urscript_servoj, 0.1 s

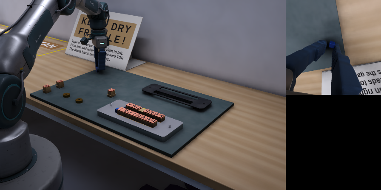R joints -27 58 54 0 69 55, 679 333 31, -1 0 -100, 47 88 -1, 19. Torso joints 125. Base. Camera -260 -699 523, 70 58 -41, 64 -77 1
servoj([-0.4732, 1.0103, 0.9355, 0.0037, 1.2026, 0.9627])
rq_move(200)
set_torso([0.125])
set_base([0.000, 0.000, 0.0000])

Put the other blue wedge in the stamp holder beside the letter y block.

servoj([-0.4739, 1.0117, 0.9341, 0.0033, 1.2037, 0.9632])
rq_move(254)
